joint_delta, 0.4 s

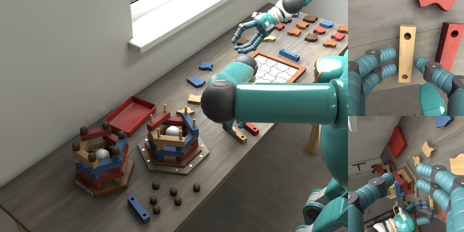R joints 95 88 -103 124 34 -5 -123, 489 -165 197, 56 66 -51, -33 -39 -86, 28, tips 0 -23 146, 12 22 147, -12 22 147. L joints 87 44 -87 112 -101 74 -29, 381 73 40, 1 0 -100, -43 -90 -1, 24, tips 0 20 144, 12 -21 146, -12 -20 146. Torso joints 477. Base. Camera 81 1032 924, 37 -67 -65, -88 -48 0

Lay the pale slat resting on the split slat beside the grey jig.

R497498501498499500500500t500500500i500500500m500500500 L566599555514621554499505t500503501i500500500m500498501 B500500500
